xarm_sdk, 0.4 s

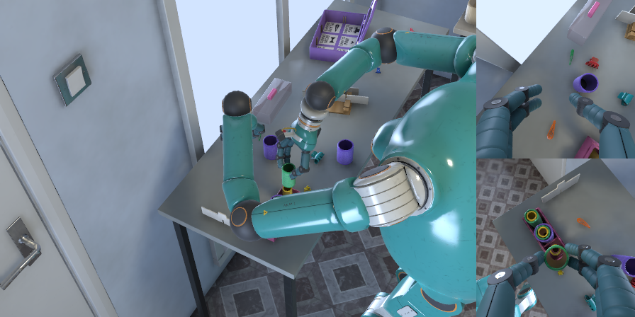R 378 125 142, 15 36 -92, 93 -36 1, 28, tips 0 -23 146, 12 22 146, -12 23 147. L 562 103 128, 29 -30 -91, -71 -70 1, 40, tips 0 29 145, 12 -28 146, -12 -29 147. Base. Camera -320 935 1396, 49 -45 -75, -74 -67 -9
right.set_servo_cartesian([377.6, 124.8, 142.0, 179.5, -22.9, 68.8])
right.set_gripper_position(190)
right.move_thumb(0.0, -22.9, 145.5)
right.move_index(11.5, 21.6, 146.5)
right.move_middle(-11.5, 23.3, 146.7)
left.set_servo_cartesian([562.4, 102.6, 128.3, 179.5, -24.7, -45.4])
left.set_gripper_position(273)
left.move_thumb(0.0, 29.1, 145.2)
left.move_index(11.5, -28.2, 146.4)
left.move_middle(-11.5, -28.7, 146.5)
base.move(0.0, 0.0, 0.0)

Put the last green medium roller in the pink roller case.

right.set_servo_cartesian([378.4, 133.0, 138.7, 179.4, -23.3, 68.9])
right.set_gripper_position(93)
right.move_thumb(0.0, -12.0, 142.3)
right.move_index(11.5, 14.3, 144.4)
right.move_middle(-11.5, 14.0, 144.2)
left.set_servo_cartesian([569.0, 98.8, 127.7, 179.9, -24.9, -45.0])
left.set_gripper_position(271)
left.move_index(11.5, -27.9, 146.3)
left.move_middle(-11.5, -28.2, 146.5)
base.move(-0.3, 0.2, 0.0)
